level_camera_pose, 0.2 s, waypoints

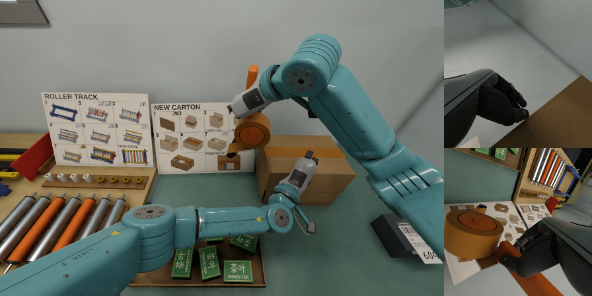R 65 249 430, 8 46 89, -87 46 -16, 11, tips 30 32 123, 20 63 126, 5 53 120. L 269 421 364, 53 46 72, -27 89 -37, 4, tips 15 -38 125, 21 -57 126, 4 -57 125. Base. Head 0 44. Camera 634, 0 69 72, 100 0 0
R516562358508546589413546484011t500500500i500500500m500500500 L567605341553546572473589463004t500500500i500500500m500500500 B500500500 E500500

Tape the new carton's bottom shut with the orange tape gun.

R513562358512545589417553484000t489522493i500481493m500497498 L567607341552547571472588462027t501523502m499500500
